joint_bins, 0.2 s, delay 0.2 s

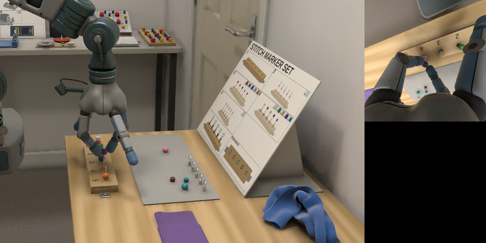R joints 82 -64 -2 125 -1 57 -41, 358 -254 76, 1 0 -100, 92 40 1, 13, tips 0 -16 157, 121 0 141, 0 16 157, -121 0 141. Torso joints 469. Base. Camera 204 -1452 580, 26 90 -34, 97 -26 4

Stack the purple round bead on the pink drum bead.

128 128 129 128 128 127 128 15 128 128 128 128 128 128 128 128 128 128 128 128 128 128 128 128
